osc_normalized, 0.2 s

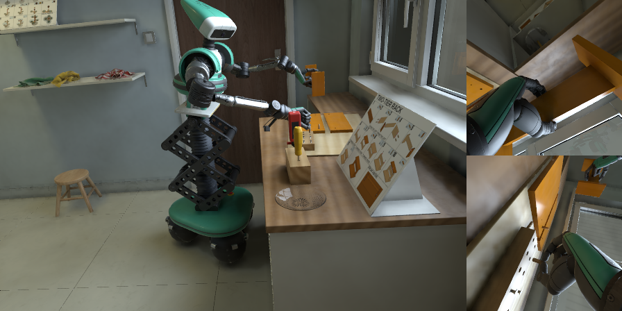R 576 -262 809, 83 -15 -54, 18 98 0, 0, tips 18 36 106, 19 54 108, 6 45 63, -10 42 56, -22 42 51. L 635 338 944, 99 15 1, -1 -2 100, 54, tips 15 -12 124, 24 -81 125, 7 -81 126, -10 -43 56, -22 -42 51. Base. Camera 501 -1820 1291, -18 92 -36, 98 16 -9

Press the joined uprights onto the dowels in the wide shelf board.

[-0.002, 0.136, 0.011, 0.000, 0.000, 0.000, 1.00, 0.000, 0.000, 0.000, 0.000, 0.000, 0.000, 0.000, 0.000, 0.000, 0.000, 0.000, 0.000, 0.000, 0.000, 0.000, 0.000, 0.000, 0.000, 0.000, 0.000, 0.000, 0.19, 0.000, 0.000, 0.000, 0.000, 0.000, 0.000, 0.000, 0.000, 0.000, 0.000, 0.000, 0.000, 0.000, 0.000, 0.000, 0.000, 0.000, 0.000]
